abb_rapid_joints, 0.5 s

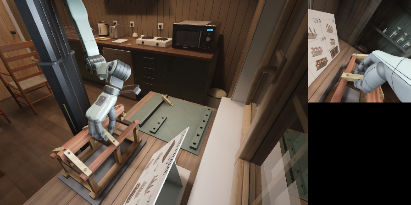R joints 53 21 88 -40 -89 65, 329 -554 155, -4 -12 -99, -55 -82 12, 14, tips 19 37 148, 31 69 151, 8 71 150, -14 46 70. Torso joints 776. Base. Camera 533 -960 594, -1 82 -57, 100 1 -2
MoveAbsJ [53.3,21.0,87.7,-40.0,-89.2,64.6], vmax, fine, tool0;
g_MoveTo 13.7;
Set_thumb [18.7,36.8,148.5];
Set_index [31.2,68.6,150.9];
Set_middle [8.0,70.6,149.6];
Set_ring [-13.7,45.6,70.3];
Set_torso [776.0];
Set_base [0.0,0.0,0.0];

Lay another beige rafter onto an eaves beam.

MoveAbsJ [53.3,21.0,87.7,-40.1,-89.3,64.6], vmax, fine, tool0;
g_MoveTo 22.6;
Set_thumb [18.5,31.4,148.7];
Set_index [31.3,75.5,151.0];
Set_middle [8.1,76.7,149.8];
Set_ring [-13.7,46.1,71.8];
Set_base [-0.1,0.0,0.0];
